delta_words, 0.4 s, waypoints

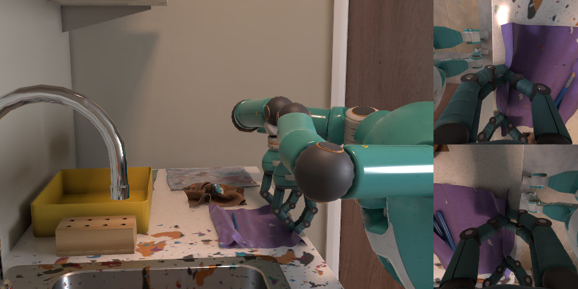R 154 391 1248, 3 100 0, 99 -3 12, 0, tips 0 -5 142, 12 7 144, -12 5 144. L 166 391 1119, 2 100 1, -99 2 -10, 0, tips 0 5 143, 12 -6 145, -12 -6 145. Base. Camera 412, 0 18 98, 100 1 0

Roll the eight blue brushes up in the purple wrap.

R left 5 up 22 tipright 1t500506497i500496498m500496499 L left 6 up 20 near 1 tipright 1t500492496i500506498m500507497 B500500500
